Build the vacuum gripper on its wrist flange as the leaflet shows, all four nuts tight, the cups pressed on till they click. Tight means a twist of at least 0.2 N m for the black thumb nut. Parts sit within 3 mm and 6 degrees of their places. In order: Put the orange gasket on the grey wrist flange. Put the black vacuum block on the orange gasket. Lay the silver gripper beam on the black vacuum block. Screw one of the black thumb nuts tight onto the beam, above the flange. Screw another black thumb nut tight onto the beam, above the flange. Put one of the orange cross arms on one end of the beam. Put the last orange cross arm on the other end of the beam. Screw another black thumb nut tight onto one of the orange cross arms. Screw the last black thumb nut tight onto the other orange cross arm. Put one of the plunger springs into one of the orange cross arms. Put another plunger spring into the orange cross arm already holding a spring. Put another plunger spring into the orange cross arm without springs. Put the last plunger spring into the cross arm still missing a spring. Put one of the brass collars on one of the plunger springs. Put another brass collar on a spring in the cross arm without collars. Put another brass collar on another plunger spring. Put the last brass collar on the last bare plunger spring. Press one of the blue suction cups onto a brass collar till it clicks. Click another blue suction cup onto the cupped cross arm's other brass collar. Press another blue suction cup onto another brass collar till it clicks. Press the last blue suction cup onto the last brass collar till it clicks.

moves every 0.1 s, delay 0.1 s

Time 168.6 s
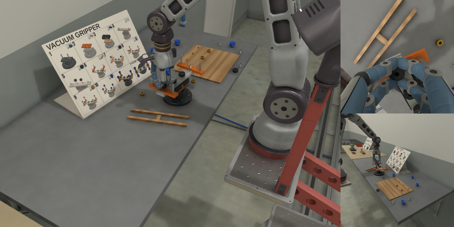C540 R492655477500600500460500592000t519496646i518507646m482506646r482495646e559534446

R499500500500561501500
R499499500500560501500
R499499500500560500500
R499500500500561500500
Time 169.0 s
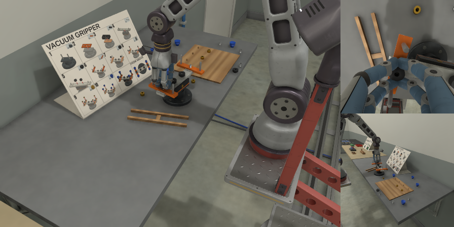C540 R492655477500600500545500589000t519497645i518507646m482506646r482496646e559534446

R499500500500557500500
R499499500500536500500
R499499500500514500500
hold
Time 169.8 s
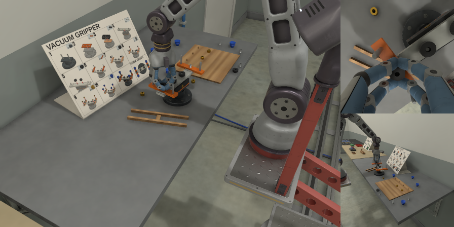C540 R492655477500600500594500533000t519497645i518507646m482506646r482496646e559534446

R499485500500480500500t499492501i500504501m500505501r500493501
R499486500500464500500t499492501i500505501m500506501r500493501
R500495500500451500500i500505501r500494501
R500500500500445500500
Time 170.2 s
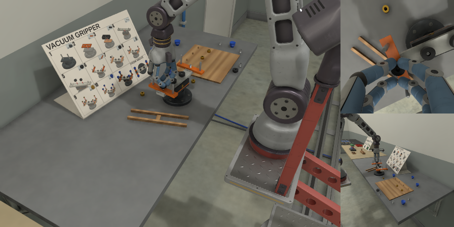C540 R492651477500600500581500559003t519490646i518509646m482509646r482491646e561533444

R500500500500444500500
R500500500500443500500
R500500500500443500500
R500500500500444500500
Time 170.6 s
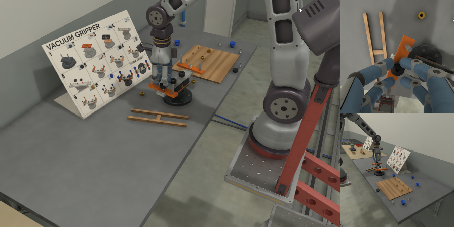C540 R492651477500600500512500599008t518488647i518512647m482512647r482488647e561533444

R500500500500444500500
R500500500500443500500
R500500500500443500500
R500500500500443500500
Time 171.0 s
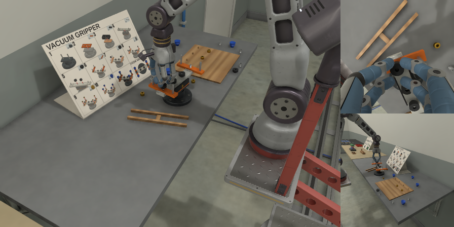C540 R492651477500600500444500583008t518488647i518512647m482512647r482488647e562533444

R500500500500444500500
R500500500500444500500
R500500500500443500500
R500500500500443500500
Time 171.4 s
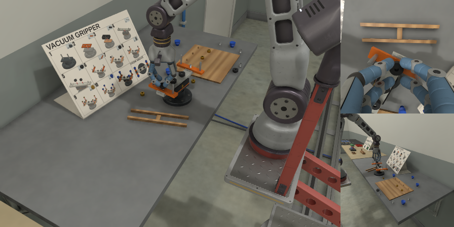C540 R492651477500600500400500504008t518488647i518512647m482512647r482488647e562533444

R500500500500444500500
R500500500500444500500
R500500500501443500500
R500500500501443500500
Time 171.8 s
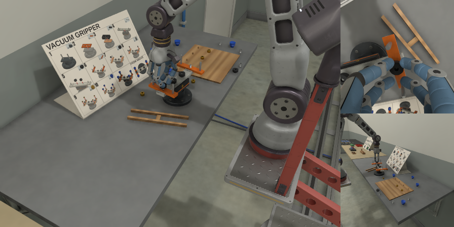C540 R492651477500600499429499429008t518488647i518512647m482512647r482488647e562533444

R500500500500444500500
R500500500500444499500
R500500500500443500500
R500500500500443500500
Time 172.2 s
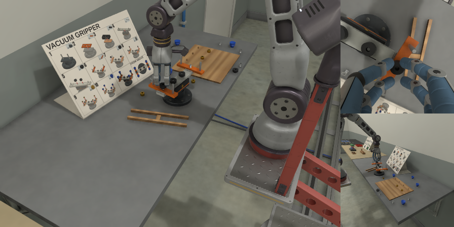C540 R492651477500600500494500400008t518488647i518512647m482512647r482488647e561533444

R500501500500446500500
R500508500500457500500
R500515500500470500500
R500512500500484500500
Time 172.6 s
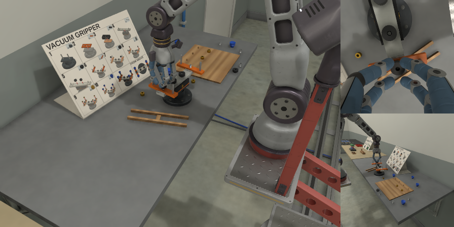C540 R492652477500600500571500430008t518488647i518512647m482512647r482488647e561533445

hold
hold
R500500500
Rt500502500i500498500m500498500r500502500
R500500500500501500500t500505500i500494500m500495500r500505500
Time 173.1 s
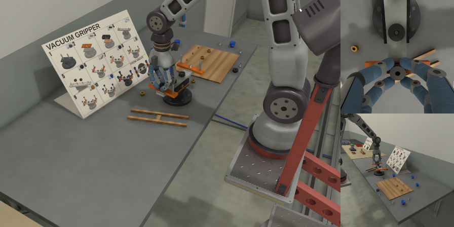C540 R492655477500600500580500441008t518488647i518512647m482512647r482488647e559534446

R500500500500502500500t500505500r500505500
R500500500500504500500t500505500i500499500m500495500r500505500
R500500500500510500500i500497499
R500500500500529500500t500506497i500489495m500492496r500509496
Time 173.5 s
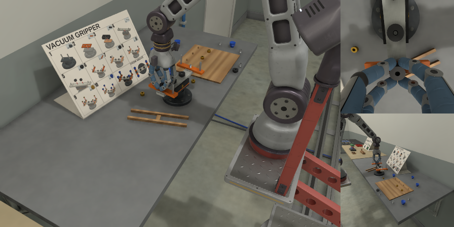C540 R492655477500600500579500438002t518492647i518510648m482508647r482492647e559534446

R500500500500548500500t500510494i500482491m500485492r500515492
R500500500500558500500t500511494i500483492m500484492r500515492
R499500500500560500500t500513494i500482491m500482491r500517491
R499499500500560500500t500514493i500480490m500480490r500519490
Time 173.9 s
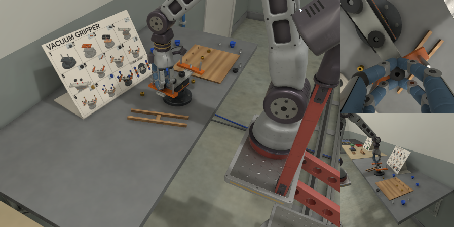C540 R492655477500600500530500405000t519494646i518505646m482506646r482495646e559534446

R499499500500560500500t500515492i500478488m500478488r500521488
R499499500500560500500
R499499500500560500500
R500499501500560500500
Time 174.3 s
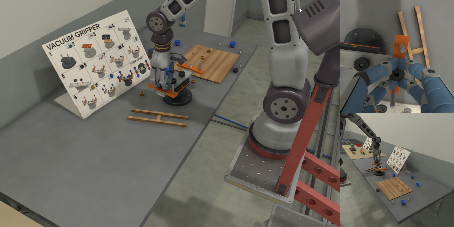C540 R492655476500600500446500416000t520497645i518503645m482506646r482495645e559534446

R500499501500560500500
R500499500500560500500
R500499500500560500500
R500499500500560500500
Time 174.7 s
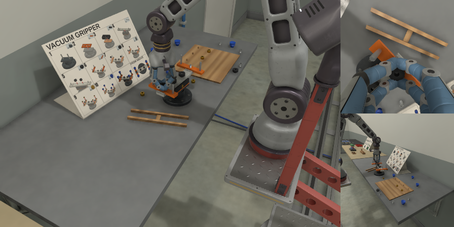C540 R492655477500600500401500488000t520496645i518503645m482503645r482497645e559534446

R500499500500560500500m500482490
R500499500500560500500
R500499499500560500500
R500499499500560500500
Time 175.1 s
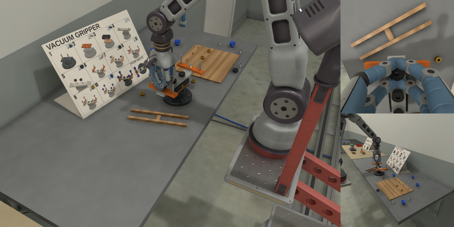C540 R492655477500600500427501568000t520496645i518503645m482503645r482497645e559534446

R499499499500560500500r500518490
R499499500501560500500
R499499500501560500500
R499499500500560501500
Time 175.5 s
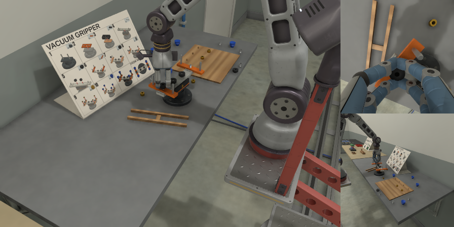C540 R492655477501600500506500600000t520496645i518503645m482504645r482498645e559534446

R499499500500560501500
R499499500500559500500
R499499500500555500500
R499499500500536500500m500480489
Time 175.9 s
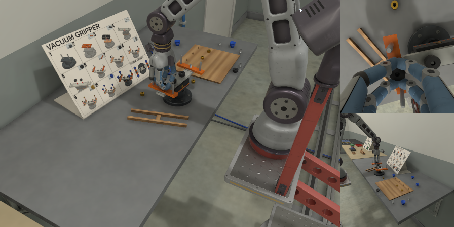C540 R492655477500600500580500560000t520497645i518503645m482504645r482498645e559534446

Rt499512494
hold
hold
Ri500480489
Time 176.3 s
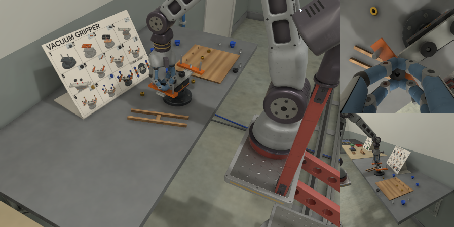C540 R492655477500600499595500532000t520497645i518503645m482504646r482498645e559534446

R499498500500497500500t499507496i500487492m500486492r500511493
R499491500500490500500t499498500i500499498m500498498r500499499
R499485500500480501500t499491502i500508501m500507501r500490502
R500486500500465501500t499489502i500509501m500509501r500489502
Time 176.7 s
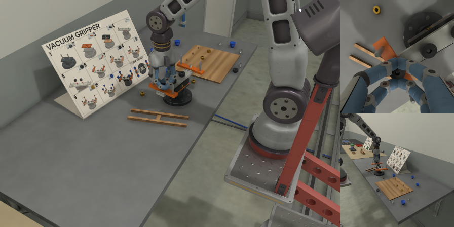C540 R492654477500600499591500541000t519496645i518505645m482504645r482497644e559534446

R501494500500451500500i500507501m500507501r500492502
R500500500501444499500t500497501
R500500500501443500500m500501500
R500501500500444500500t500501500
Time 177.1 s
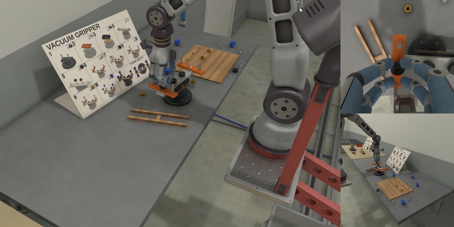C540 R491651477500600500543500590010t518487647i518513646m482513646r482488647e561533444

R501500500500444500500
R500500500500443499500
R500500500500443500500
R500500500500444500500
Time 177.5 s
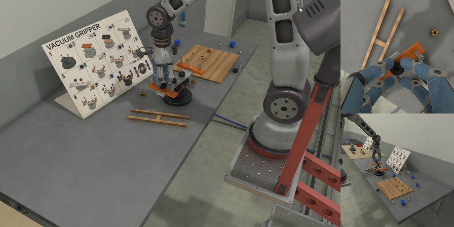C540 R492651477500600500462500593009t518488647i518513646m482512646r482487647e562533444

R500500500500444500500
R500500500500443499500
R500500500500443499500
R500500500500444500500
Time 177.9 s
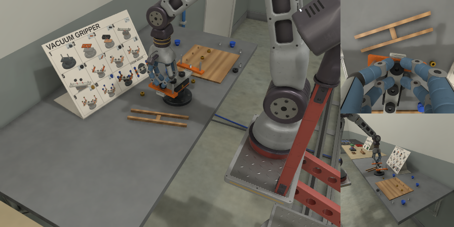C540 R492651477500600500411500545009t518488647i518513646m482512646r482487647e561533444

R500500500500444500500
R500500500500443500500
R500500500500443500500
R500500500500444500500
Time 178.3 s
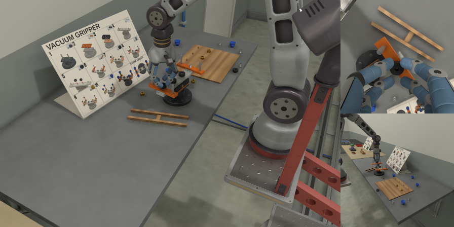C540 R492651477500600500411500455009t518488647i518513646m482512646r482487647e562533444

R500500500500444500500
R500500500500443499500
R500500500500443499500
R500500500500443500500
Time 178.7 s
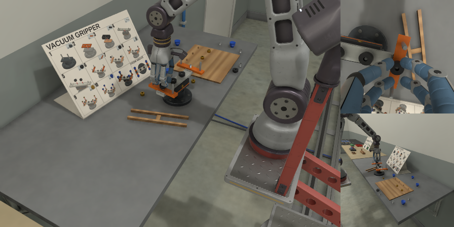C540 R492651477500600500473500404009t518488647i518513646m482512646r482487647e561533445

R500500500500444500500
R500500500500444500500
R500502500500446500500
R500508500500457500500
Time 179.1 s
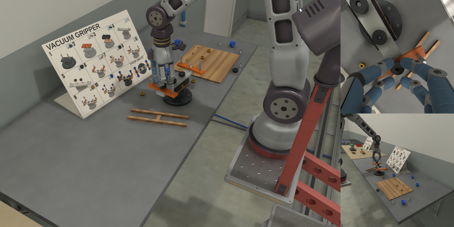C540 R492651477500600500552500414009t518488647i518513646m482512646r482487647e561533445

R500514500500470500500
R500512500500484500500
hold
hold
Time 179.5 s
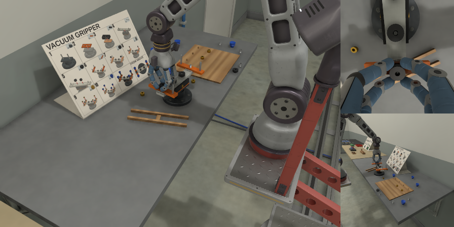C540 R492655477500600500580499440009t518488647i518513646m482512646r482487647e559534446

hold
Rt500503500i500497500m500497500r500504500
R500500500500502500500t500505500i500495500m500496500r500505500
R500500500500504500500t500505500r500505500
R500500500500510500500t500505500i500495500m500496500r500506500
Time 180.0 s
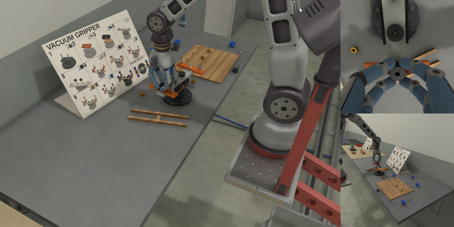C540 R492655477500600500579500439005t518490647i518511647m482511646r482490647e559534446

R500500500500529500500t500505500i500500499m500496501
R500500500500548500500m500495500
R500500500500558500500t500504498i500494498m500495498r500506497
R500500499500560500500t500509495i500485494m500487493r500514493
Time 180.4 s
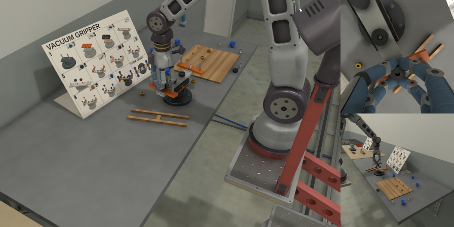C540 R492655477500600500539500408000t519494648i518509646m482508648r482494647e559534446

R500500499500560500500t500515491i500478489m500479487r500521487
R500500500500559500500t499517491i500477488m500477487r500523487
R500500500500559500500
R499499500500560500500m500479488
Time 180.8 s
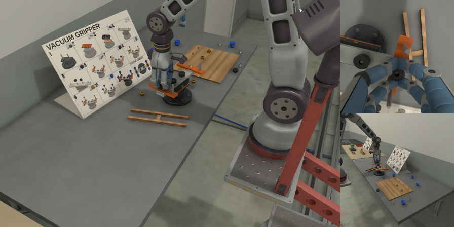C540 R492655477500600500465500406000t519497645i518503645m482506646r482496646e559534446

R500499500500560500500
R500500500500560500500
R500500500500560500500
R500499500500560500500
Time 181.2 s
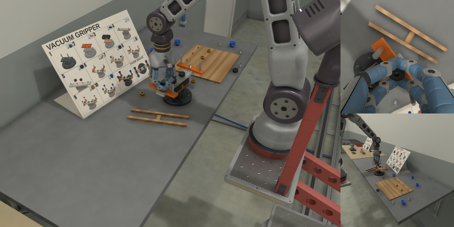C540 R492655477500600500403500477000t519497646i518503645m482506646r482496646e559534446

R500499500500560500500
R500499500500560500500
R500500500500560500500
R500500500500560500500
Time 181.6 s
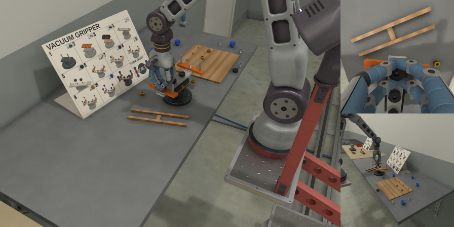C540 R492655477500600500420501560000t519497646i518503645m482506646r482496646e559534446

R500499499500560500500
R500499499501559500500
R500500499501559500500
R500500500500560501500
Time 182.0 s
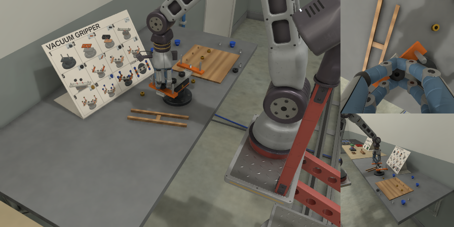C540 R492655477500600500494500600000t519497646i518503645m482506646r482496646e559534446

R499499500500560501500m500478488
R499499499500560500500
R499500499500560500500
R499500500500556500500
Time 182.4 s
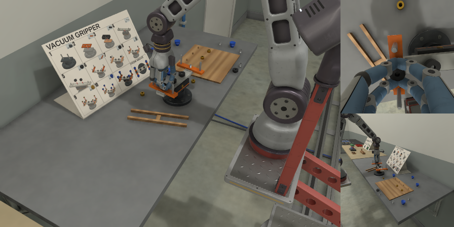C540 R492655477500600500573500568000t519497646i518503645m482507646r482496646e559534446

R499499500500535500500
R499499500500513500500
hold
hold
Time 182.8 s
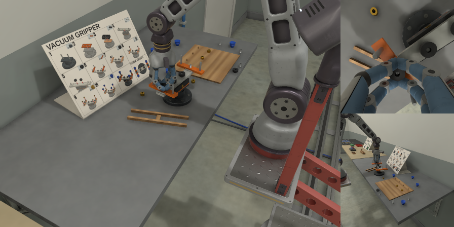C540 R492655477500600500595500532000t519497646i518503645m482507646r482496646e559534446

Rt500513493
R499498500500497500500t500508495i500487493m500484492r500515492
R499491500500490500500t499498499i500499499m500496498r500502498
R499485500500480500500t499492500i500507501m500505500r500493500
R500486500500464501500t499491501i500508501m500506500r500492500
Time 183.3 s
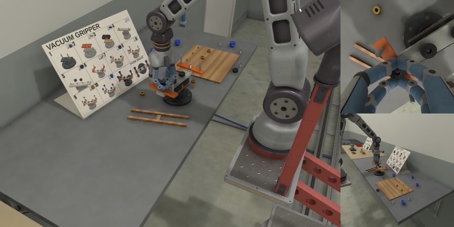C540 R492654477500600500591500541000t519496645i518505646m482507646r482494646e559534446

R500495500500451500500m500505501
R500500500500445500500t500497501
R500501500500443500500
R501500500500443500500
